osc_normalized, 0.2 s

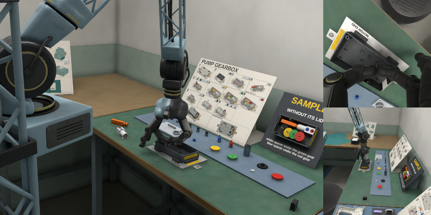R 553 -122 44, 1 -1 -100, -32 95 -1, 0, tips 0 -13 158, 30 95 177, 0 10 160, -30 95 177. Camera -465 -759 579, 79 53 -32, 57 -82 5

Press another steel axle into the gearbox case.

[0.001, 0.000, 0.052, 0.000, 0.000, 0.000, 0.86, 0.000, -0.024, -0.001, 0.000, 0.105, -0.054, 0.000, 0.036, -0.002, 0.000, 0.103, -0.053]
